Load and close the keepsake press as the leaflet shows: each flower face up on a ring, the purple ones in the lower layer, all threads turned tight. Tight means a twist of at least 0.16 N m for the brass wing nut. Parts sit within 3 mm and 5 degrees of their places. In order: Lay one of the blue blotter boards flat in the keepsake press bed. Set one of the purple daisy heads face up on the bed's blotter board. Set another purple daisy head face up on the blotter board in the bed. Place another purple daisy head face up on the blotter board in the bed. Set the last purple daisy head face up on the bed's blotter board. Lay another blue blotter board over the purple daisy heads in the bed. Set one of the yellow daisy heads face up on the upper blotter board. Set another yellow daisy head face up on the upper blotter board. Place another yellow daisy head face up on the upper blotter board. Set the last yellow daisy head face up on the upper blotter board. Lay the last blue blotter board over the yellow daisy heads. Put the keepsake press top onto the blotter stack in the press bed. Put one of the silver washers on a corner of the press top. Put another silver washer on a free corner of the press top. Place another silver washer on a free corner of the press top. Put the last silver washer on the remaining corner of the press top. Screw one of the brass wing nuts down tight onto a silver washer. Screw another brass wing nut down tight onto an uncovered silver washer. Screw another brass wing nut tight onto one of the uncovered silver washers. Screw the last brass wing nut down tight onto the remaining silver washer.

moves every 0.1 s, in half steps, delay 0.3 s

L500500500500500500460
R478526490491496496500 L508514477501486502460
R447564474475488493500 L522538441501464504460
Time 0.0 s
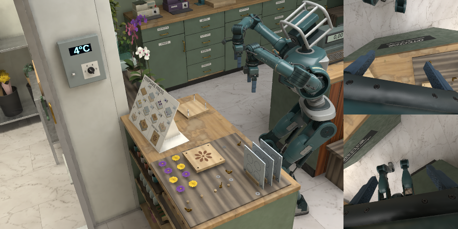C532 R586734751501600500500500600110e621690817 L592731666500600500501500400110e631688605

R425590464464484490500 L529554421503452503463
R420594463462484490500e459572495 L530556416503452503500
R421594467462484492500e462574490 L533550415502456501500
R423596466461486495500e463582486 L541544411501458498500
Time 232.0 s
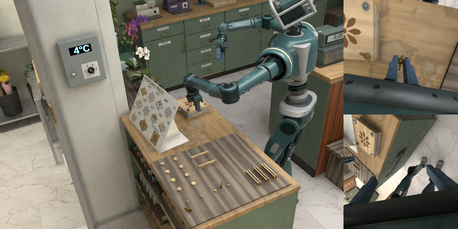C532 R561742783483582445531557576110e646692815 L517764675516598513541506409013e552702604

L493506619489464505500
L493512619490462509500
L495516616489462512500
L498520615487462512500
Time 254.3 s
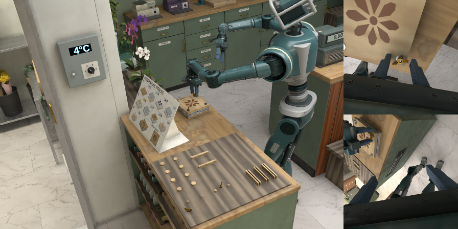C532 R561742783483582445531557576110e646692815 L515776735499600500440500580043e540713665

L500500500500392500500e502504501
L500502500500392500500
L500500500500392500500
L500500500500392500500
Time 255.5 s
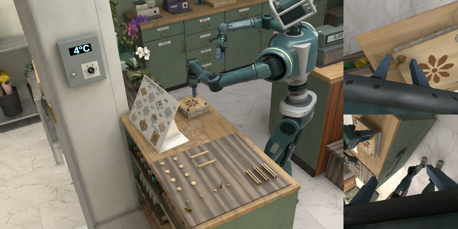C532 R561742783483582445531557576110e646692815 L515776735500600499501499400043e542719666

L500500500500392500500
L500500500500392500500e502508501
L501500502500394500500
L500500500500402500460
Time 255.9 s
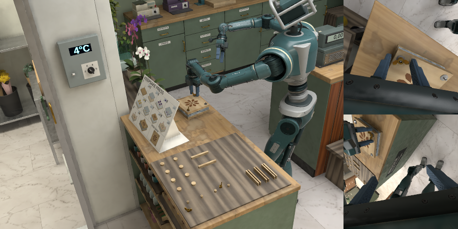C532 R561742783483582445531557576110e646692815 L515776735501600500575499434043e543721667

L500502500500444500460
L500500500500494500460
L500500500500526500468
L502500499500544500500
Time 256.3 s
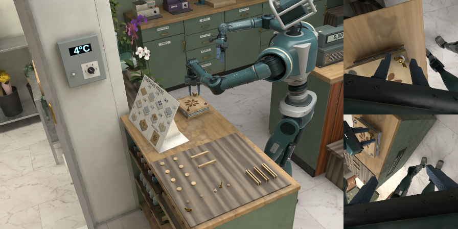C532 R561742783483582445531557576110e646692815 L515776735501600500600499502037e544723667

L500500500500560500500
L498500501500574500500e494486500
L498500499500588500500
L498500499500602500500
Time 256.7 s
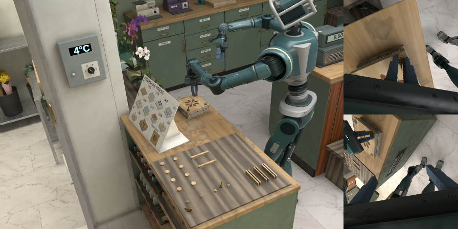C532 R562742783483582445531557576110e646692815 L515776735500600500598500479012e544723667

L496500499500606500500
L496500499500604500500e495484497
L496500499500606500500
L496500499500606500500
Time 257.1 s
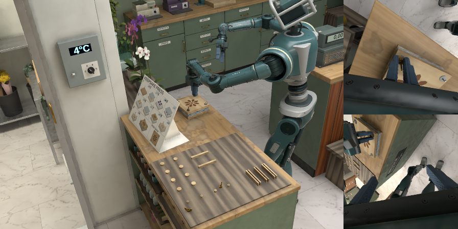C532 R562742783483582445531557576110e646692815 L515776735501600499561499421012e543721667

L496498501500604500500
L498498501500606500500
L498498501502606499500e494486495
L498498501502606499500
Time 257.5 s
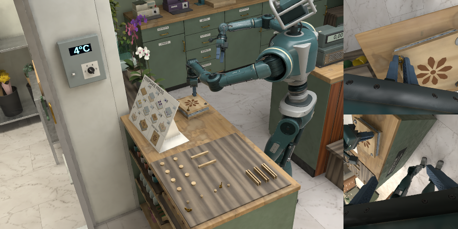C532 R562742783483582445531557576110e646692815 L515776735501600499485499401012e542718667

L498498501501606502500
L500498500501606502500
L501498502500606500500
L501498502500606500500e496486501
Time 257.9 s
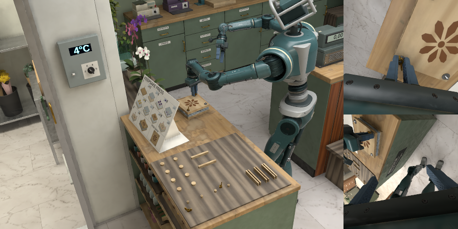C532 R561742783483582445531557576110e646692815 L515776735500600499418500443012e541716666

L501498502500604500500
L501498502500606500500
L501498502500606500500
L502498501500606500500
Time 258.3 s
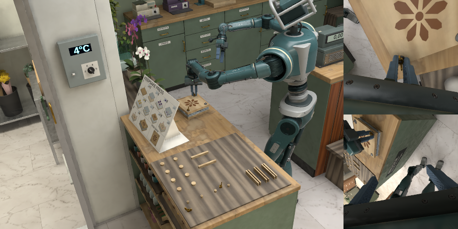C532 R561742783483582445531557576110e646692815 L515776735499600499402500520012e541714666

L502498501500604500500e497488497
L500498500500606500500
L500498500500606500500
L500498500500606500500
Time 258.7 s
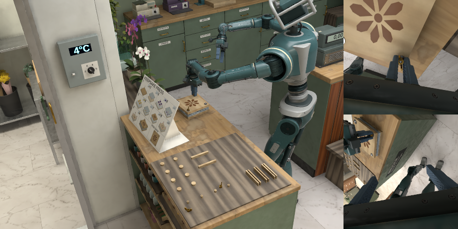C532 R561742783483582445531557576110e646692815 L515776735499600500447500585012e540713666

L500498500500606500500
L500498500500604500500e498486499
L499498498500606500500
L499498498500600500500
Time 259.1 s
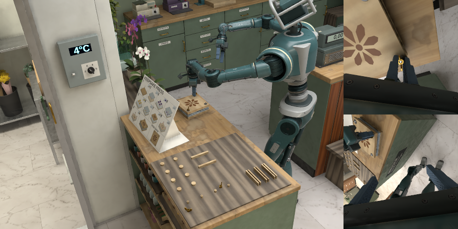C532 R561742783483582445531557576110e646692815 L515776735500600500526500597012e540712666

L499498498498560501500
L499498498498520501500
hold
hold
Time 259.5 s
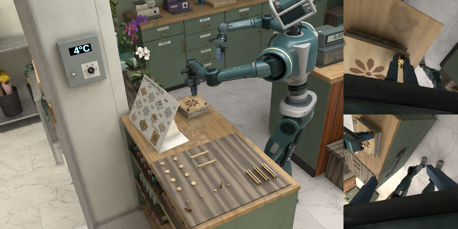C532 R561742783483582445531557576110e646692815 L515776735500600500584499554012e539710666

L499498496500488500531
L499498496500472500500
L500500500500452500500
L501502502500432500500
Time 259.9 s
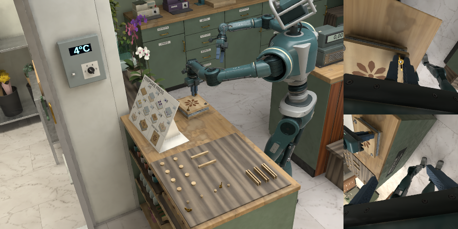C532 R561742783483582445531557576110e646692815 L515776735500600500586500552013e539710666

L502500501500414500500
L502500499500404500500e500500500
L500500500500404500500
L498500501500402500500
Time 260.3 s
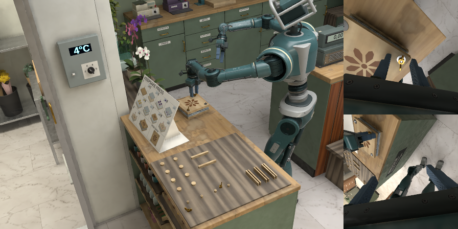C532 R561742783483582445531557576110e646692815 L515776735500600500556500583043e540711665

L500502500500402500500
L500500500500400500500
L502500499500402500500e500502500
L502500499500402500500
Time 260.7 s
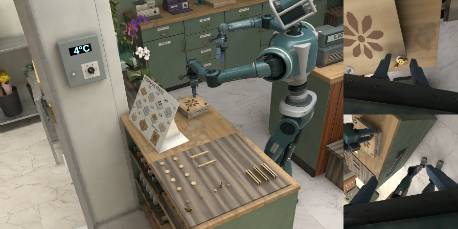C532 R561742783483582445531557576110e646692815 L515776735499600500484500599043e540712665

L500500500500402500500
L500500500500402500500
L500500500500402500500
L500500500500408500500e501502502
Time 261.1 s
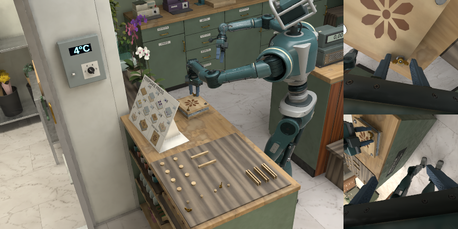C532 R561742783483582445531557576110e646692815 L515776735499600500420499561043e540713665

L500502500500442500500
hold
hold
L500500500499500498460
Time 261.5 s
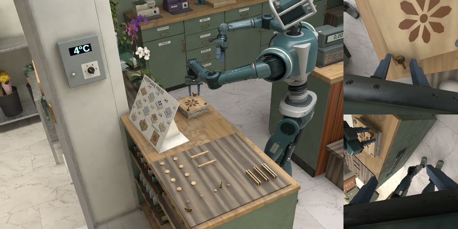C532 R561742783483582445531557576110e646692815 L515776735499600499400499496043e541715666

L500500500499500498460
L500500500500502500460
hold
hold
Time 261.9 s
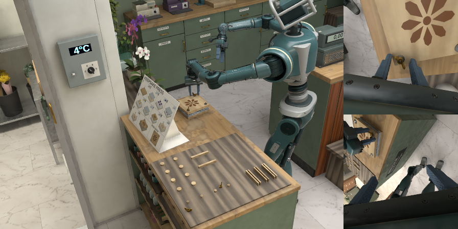C532 R561742783483582445531557576110e646692815 L515776735500600499400500492035e541715666

hold
L500500500500502500500
L500500500500514500500
L500500500500526500500
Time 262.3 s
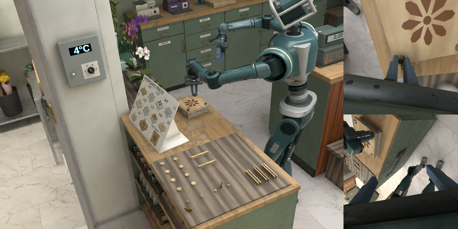C532 R562742783483582445531557576110e646692815 L515776735500600499400500493012e541715666

L498500501500532500500
L498500501500534500500
L498500501501534502500
L498500501500534500500
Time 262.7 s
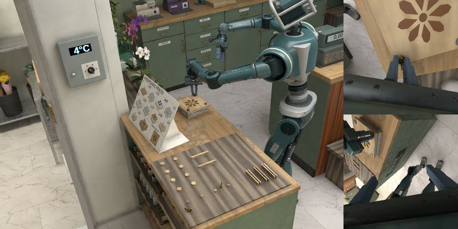C532 R561742783483582445531557576110e646692815 L515776735500600499400500506012e541715666

L498500501500534500500
L498500501501532502500
L498500501500532500500
L498500501500534500500
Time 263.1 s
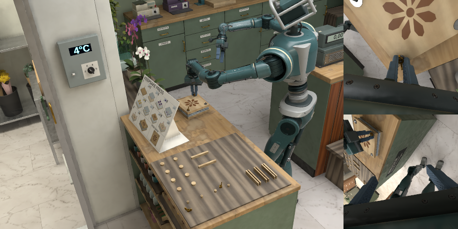C532 R562742783483582445531557576110e646692815 L515776735500600499405500532012e541714666

L498500501501534502500
L498500501500534500500e499490496
L498500501500532500500
L498500501500532500500
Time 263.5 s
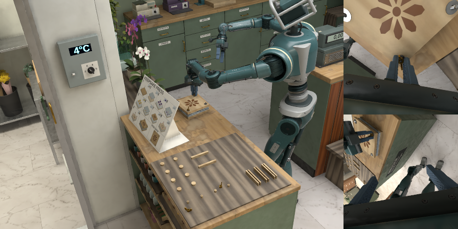C532 R562742783483582445531557576110e646692815 L515776735500600499417500555012e540714666

L500500500500534500500
L500500500501534502500
L500500500500532500500
L500500500500532500500
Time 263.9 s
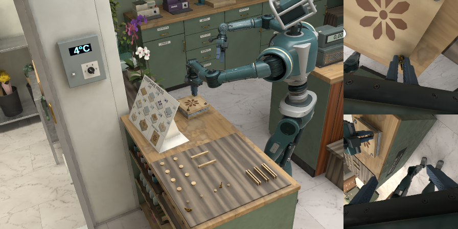C532 R561742783483582445531557576110e646692815 L515776735500600499433500575012e540713666

L500500500500534500500
L500500500500534500500
L500500500500534500500
L500498500500532500500
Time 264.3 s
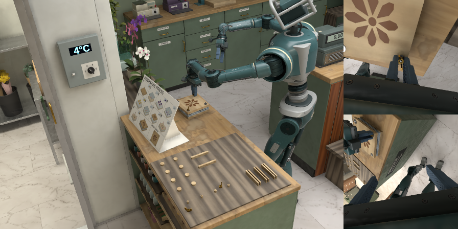C532 R561742783483582445531557576110e646692815 L515776735499600500455500589012e540713666

L500498500500532500500
L500498500500534500500
L500498500500534500500
L500498500500532500500
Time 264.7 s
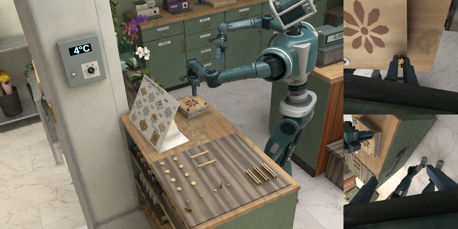C532 R561742783483582445531557576110e646692815 L515776735499600500479500598012e540712666

L499498498500532500500e498490499
L499498498500534500500
L500498500500534500500
L498498501500532500500
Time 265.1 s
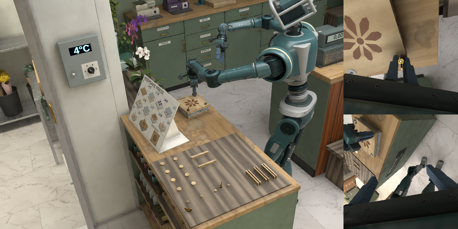C532 R561742783483582445531557576110e646692815 L515776735500600500505500600012e540712666

L498498501500524500500
L498498499500516500500
L500500500500496500500
hold
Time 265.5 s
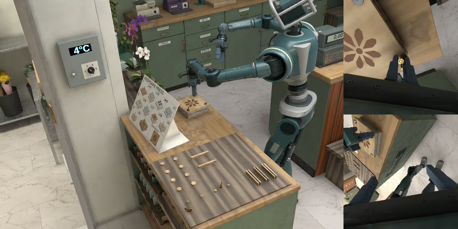C532 R561742783483582445531557576110e646692815 L515776735500600500528500596012e540711666

hold
hold
hold
L500500500500500500521
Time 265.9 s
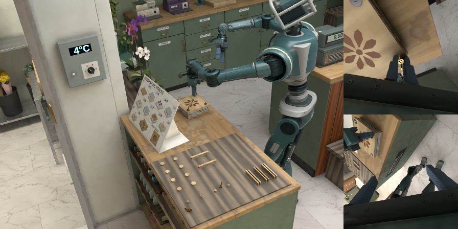C532 R561742783483582445531557576110e646692815 L515776735500600500528500596012e540711666

hold
hold
hold
hold
hold
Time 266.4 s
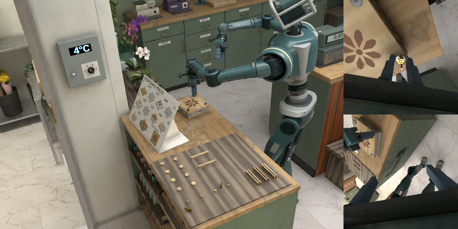C532 R561742783483582445531557576110e646692815 L515776735500600500528500596030e540711666

hold
hold
L500502500
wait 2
L500494500500500500503
L501468496500498500500
L499442484499492498500
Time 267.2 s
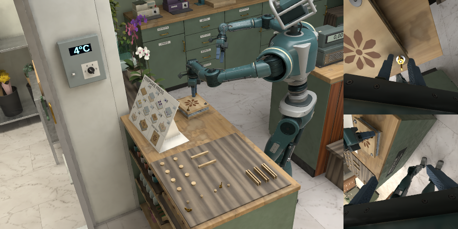C532 R561742783483582445531557576110e646692815 L515776735500600500528500596033e540711666

L495448441495466497500
L492468396490436495500
L493480375490422495500
L493484371491420496500e502486393
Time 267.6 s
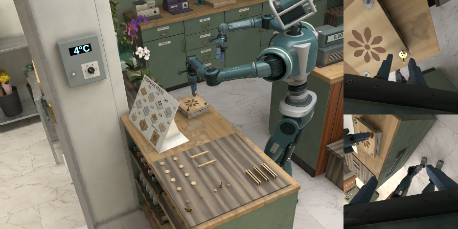C532 R561742783483582445531557576110e646692815 L515768732500600500522500597036e539709664

L495488370489420497500e509486397
L497490370489418499500e518484397
L500492371489418499500e526488398
L500492371490418501500e535488400
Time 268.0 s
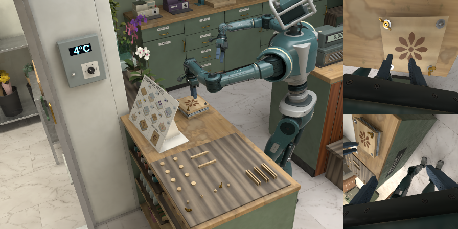C532 R561742783483582445531557576110e646691815 L513763705505600494465507593036e538706642

L502496372490420501500e543486404
L504500372490420503500e548482409
L505502374490420503500
L507502373492418502500
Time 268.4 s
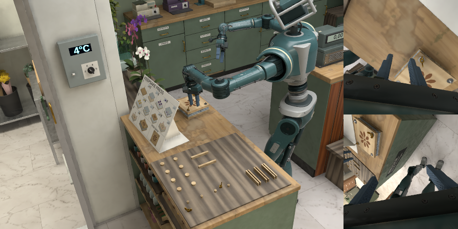C532 R561742783483582445531557576110e646692815 L513761676509599491417512554036e544703619

L507502375491418505500
L510506376491418505500
L511506380493420504500
L512508378492420507500
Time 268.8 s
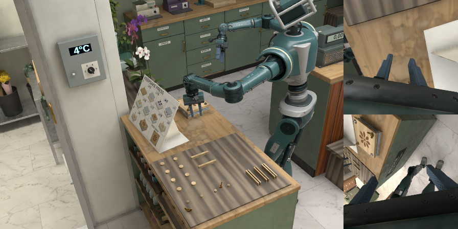C532 R561742783483582445531557576110e646692815 L515761648511599491401511493036e556699600

L513510380492420507500
L515512379493420506500e558480464
L516512383493420506500
L516514383493420506500
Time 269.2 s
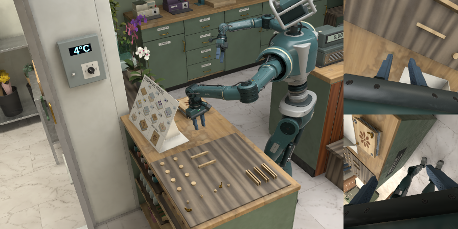C532 R561742783483582445531557576110e646691815 L518763621512599492423504436036e570692587

L518516384493420506500
L518518384493420506500
L521518386495420506500
L521518387496420507500e528500490
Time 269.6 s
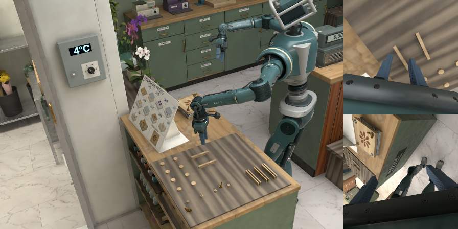C532 R561742783483582445531557576110e646692815 L521766594511599495475498403036e582688580

L522520391496420509500
L525522393496420509500
L525522393498422507500
L524524397498422509500
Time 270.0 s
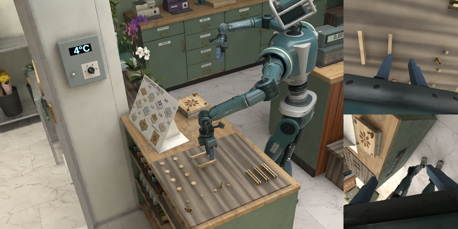C532 R561742783483582445531557576110e646691815 L526770569508600498537495407036e589685578

L522530410498432509500
L520532425500444506500
L509520460499468504500
L500506487
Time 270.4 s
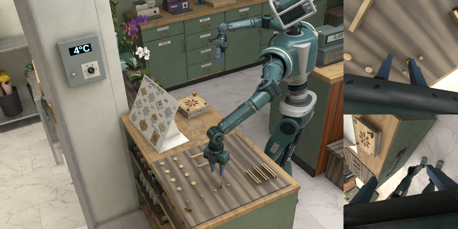C532 R561742783483582445531557576110e646691815 L532775546502600500584498446036e591687577

hold
hold
L502522501499504498492
L503540503499506498500
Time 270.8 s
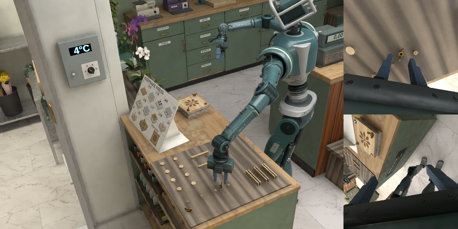C532 R561742783483582445531557576110e646691815 L534779539499600500593501464036e588691578

L499538502500506500500
L498528501
L498516499
hold
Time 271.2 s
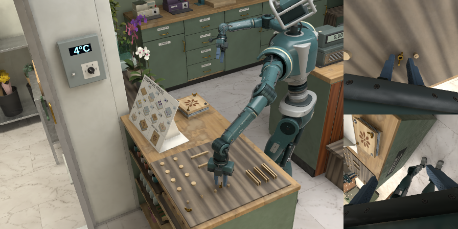C532 R561742783483582445531557576110e646691815 L535785539500600500592500461028e586693578

L500500500
L501500502498500501472
hold
hold
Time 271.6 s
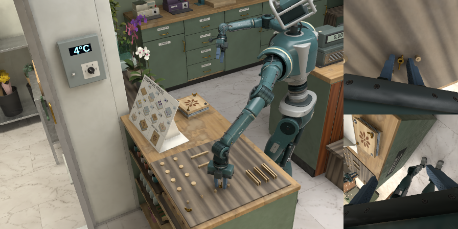C532 R561742783483582445531557576110e646691815 L534788539500600500592500460028e584695579

hold
hold
hold
hold
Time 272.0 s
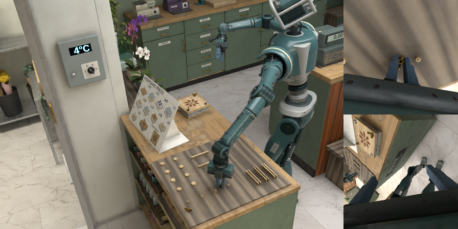C532 R561742783483582445531557576110e646691815 L534788539500600500592500460013e585694579

hold
L500472506502500499500
L497446520504500499500
L488450560508500498500
L476468603510500497500
L469476622510502497500
L470476625510502497500
